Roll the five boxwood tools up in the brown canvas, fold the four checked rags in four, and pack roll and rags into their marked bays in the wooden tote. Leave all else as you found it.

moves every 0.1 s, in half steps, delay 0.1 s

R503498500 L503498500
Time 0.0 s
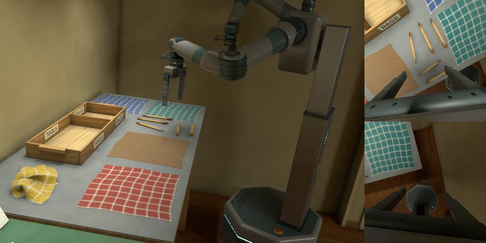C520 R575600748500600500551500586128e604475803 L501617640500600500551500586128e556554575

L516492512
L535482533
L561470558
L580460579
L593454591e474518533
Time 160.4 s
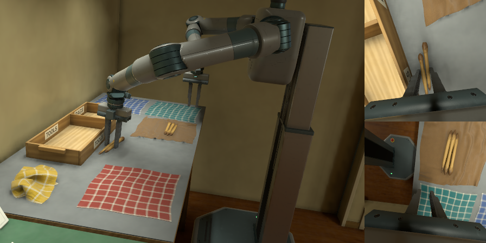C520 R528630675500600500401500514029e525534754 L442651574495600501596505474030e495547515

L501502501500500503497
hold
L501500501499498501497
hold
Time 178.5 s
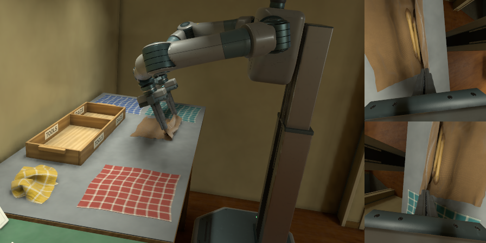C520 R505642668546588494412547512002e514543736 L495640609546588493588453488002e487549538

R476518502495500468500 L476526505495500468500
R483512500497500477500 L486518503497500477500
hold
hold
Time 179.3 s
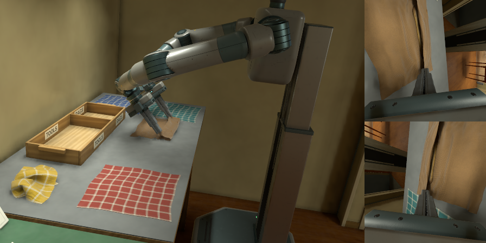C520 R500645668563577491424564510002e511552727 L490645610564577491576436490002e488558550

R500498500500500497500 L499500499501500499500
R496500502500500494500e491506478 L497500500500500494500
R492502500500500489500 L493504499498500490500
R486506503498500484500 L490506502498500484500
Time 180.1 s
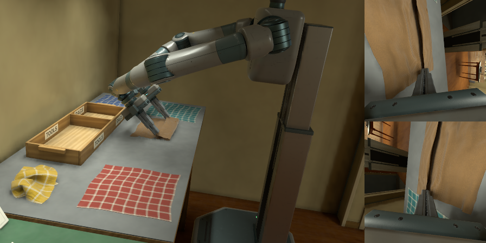C520 R497647669571569490431572510002e509556720 L487647610571569490569428491002e488561557

hold
R501498499
hold
hold
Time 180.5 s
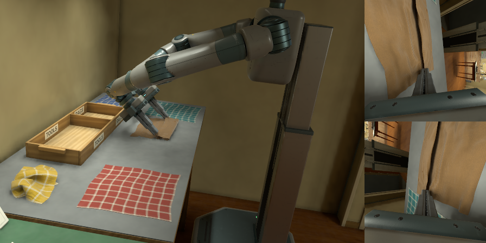C520 R496647669573567490434574509002e508558716 L486647610573567490567426491002e489563561

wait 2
R500496500500500500506 L500498500500500500507
R497494500500500500515 L497496500500500500515
R493492502 L493494502
R490492502500500500507 L492492500500500500507
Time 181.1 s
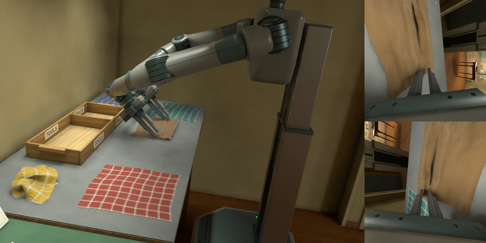C520 R496647669574567490434574509017e508558716 L486647611573567490566426491017e489563561

R490492502 L492492500
R493494502 L492492500
R496494502
hold
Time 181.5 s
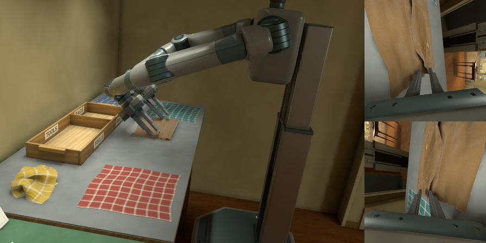C520 R494646669574567490434574509024e508558715 L485646611574567490566426491024e489563562

hold
R501498499
hold
hold
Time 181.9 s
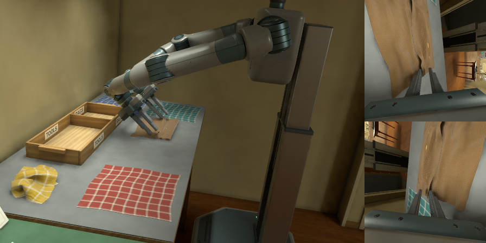C520 R493646669574567490434574509024e508558714 L484646611574567490566426491024e489563563

R492488500502500510503 L490488499502500510503
R477478501502500521506 L476478499502500521506e485462478
R458468501504500534500 L458468501504500534500
R446468501505500544500e494432538 L448466500504500542500
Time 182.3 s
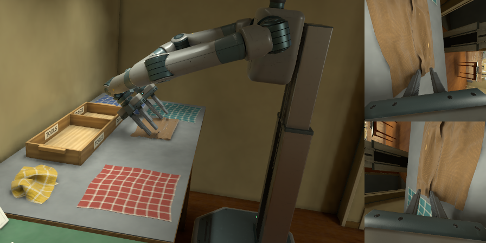C520 R493645669573568490432573509030e507556716 L483645611572568490568427491030e488561561

R448476500505500547500 L449476501505500547500
R453486500507500548500 L455486498507500548500
R459496500505500549500 L462496500508500549500
R462502500507500551500 L465502499508500549500
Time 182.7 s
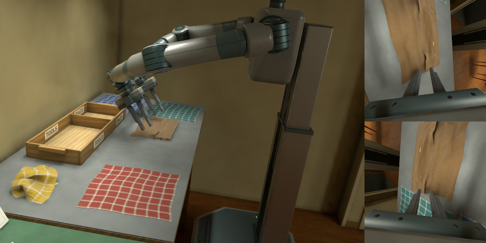C520 R484641669554584493417554511030e507546723 L475641611554584492583446489030e485551553

R462506500507500551500 L466506501508500549500
R462510500507500551500e508464530 L465510499508500549500e502470452
R462512500505500549500e505472521 L465512499508500549500
R462512500505500549500e505476518 L465514499508500549500
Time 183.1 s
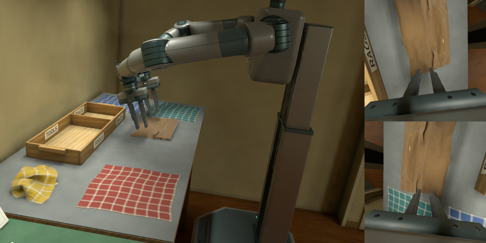C520 R479642669533594496407534513030e509540729 L470642611534594495593466487030e485546544

R465512499504500545500e506484517 L467512499507500545500
R469510498504500540500e505486513 L473510502507500539500
R479506499502500527500 L483506500505500527500
hold
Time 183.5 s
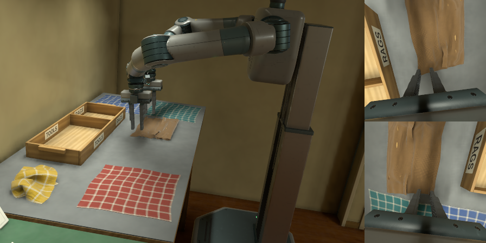C520 R473644669509600499401509514030e510536732 L464644611509600498599491487030e486543538

hold
R500498500500500503500 L500498500
hold
hold
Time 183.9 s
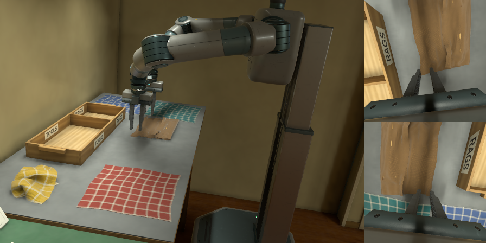C520 R471645669500600500401500513030e510535732 L462645611500600500599500487030e486543536

hold
hold
R501506499 L501506499
R500514500 L503514497
R500526500 L501524496
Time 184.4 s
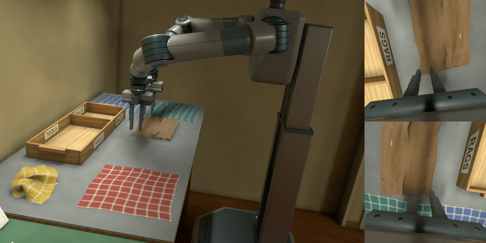C520 R471645669500600500401500514030e510535732 L462645611500600500599500487030e486543536

R500532500 L503530494
R500532500 L501532493
R500528500 L503530494
R500518500
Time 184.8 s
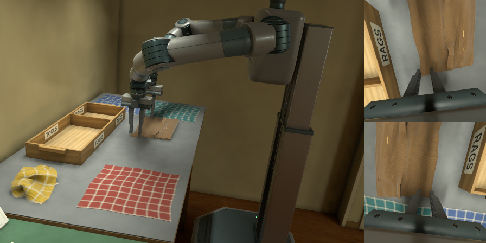C520 R470650669500600500401500514030e510538731 L462650610500600500599500487030e487545537

L501510499
hold
hold
hold
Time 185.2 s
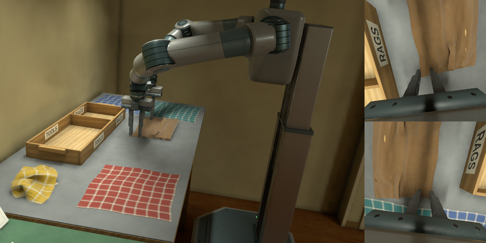C520 R470652669500600500401500514030e510540731 L462652610500600500599500487030e487547537

R503500500500500500496 L504502498500500500496
R506500500500500500491 L506502500500500500491
L507502498
R508500500500500500497 L510502498500500500497
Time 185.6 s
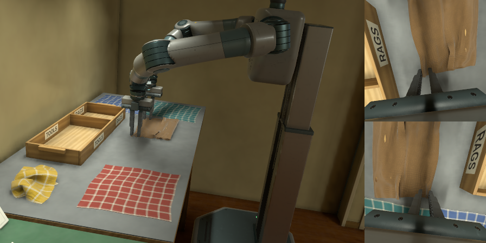C520 R470652669500600500401500514021e510540731 L462652610500600500599500486021e487547537

R508500500
R508500500500500500497 L510502498500500500497
R508500500 L510502498
R508500500500500500496 L510502498500500500496
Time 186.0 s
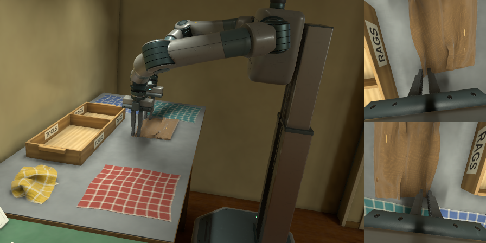C520 R471652669500600500401500513015e510540731 L463652610500600500599500487015e487547537

R508500500 L510502498
R508500500500500500497 L510502498500500500497
R508500500 L510502498
R508500500500500500497 L508502497500500500497
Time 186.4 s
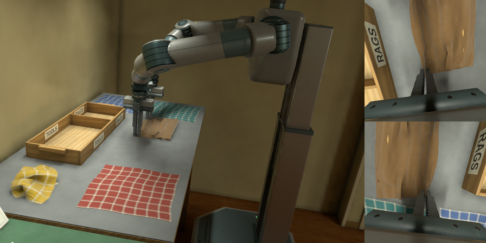C520 R472652669500600500401500513007e510540731 L464652610500600500599500486006e487547536

R508500500 L510502496
R508500500 L510502496
R508500500 L511502497
R508500500
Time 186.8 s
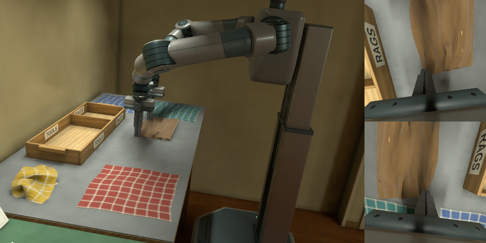C520 R473652669500600500401500513003e510540732 L465652609500600500599500486002e487547536

hold
L507502498
hold
R503500500
hold
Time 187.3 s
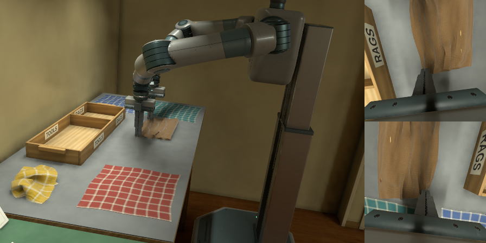C520 R474652669500600500401500513003e510540732 L466652609500600500599500486002e487547535

hold
R507486498 L507488498499500501500
R511472500500500503500 L511474497500500503500
R517454500500500506500e503468514 L515456495
R524444498502500507500e505460518 L520442497500500506500
R530438498502500510500e505454518 L527438498500500508500
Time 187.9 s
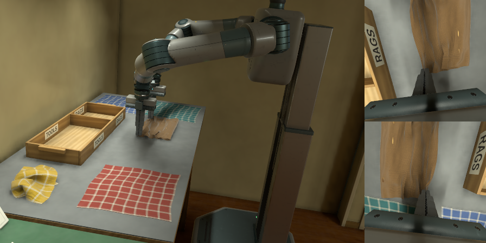C520 R475649669499600500401499513003e511538733 L467649609499600500599501486002e487546534

R535440498502500513500 L532438498502500513500
R540442499502500513500 L540442496503500514500
R545446496502500516500 L542444496502500516500e502468477
R548448496502500516500 L549448497502500516500e502474480
